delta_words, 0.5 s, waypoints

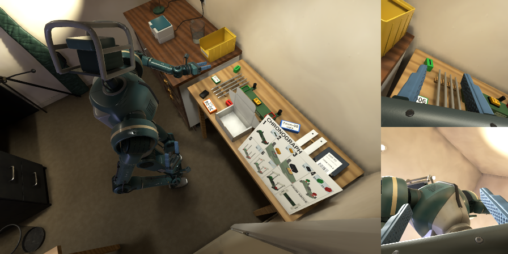R -218 896 355, 8 -82 57, 26 57 78, 110. L -5 892 946, 91 19 37, 41 -32 -85, 56. Base. Camera 1896, -12 87 47, 99 13 0

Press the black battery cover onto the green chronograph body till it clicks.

R right 0 L left 48 down 84 near 102 tipnear 6 ccw 11 tipleft 27 B500500500
